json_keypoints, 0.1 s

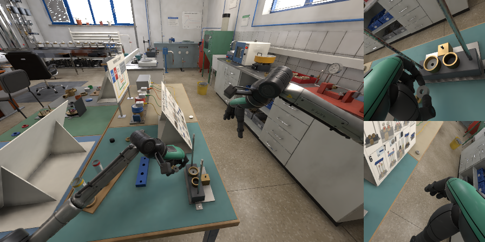R 518 -267 246, 0 0 -100, 100 0 0, 96, tips 15 -12 123, 21 106 124, 4 106 125, -13 107 122, -28 104 102. L 470 -45 77, 1 0 -100, -45 89 0, 10, tips 18 -29 107, 18 -63 108, 6 -45 62, -10 -43 56, -22 -41 51. Base. Head -8 29. Camera 120 -13 540, 83 -12 -54, -14 -99 1
{"right": {"points": [517.9, -267.3, 365.6, 459.6, -267.3, 245.8, 575.6, -267.3, 245.5], "thumb": [14.9, -12.0, 123.1], "index": [21.1, 105.6, 124.2], "middle": [3.9, 106.3, 125.3], "ring": [-12.6, 106.7, 121.6], "little": [-28.2, 104.4, 102.2]}, "left": {"points": [469.0, -44.6, 197.4, 463.0, -31.2, 77.4, 476.5, -57.8, 77.5], "thumb": [18.4, -29.3, 106.6], "index": [18.1, -62.9, 108.2], "middle": [6.3, -45.4, 62.3], "ring": [-10.1, -43.4, 55.6], "little": [-21.7, -41.4, 51.2]}, "base": [0.0, 0.0, 0.000], "head": [-0.141, 0.508]}

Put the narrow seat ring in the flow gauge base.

{"left": {"points": [442.8, -83.4, 198.8, 439.1, -73.8, 78.8, 446.0, -92.6, 78.8], "thumb": [18.1, -33.1, 104.3], "index": [19.2, -56.0, 105.7], "middle": [6.3, -45.4, 62.2], "ring": [-10.4, -42.8, 55.5], "little": [-21.1, -40.7, 51.8]}}
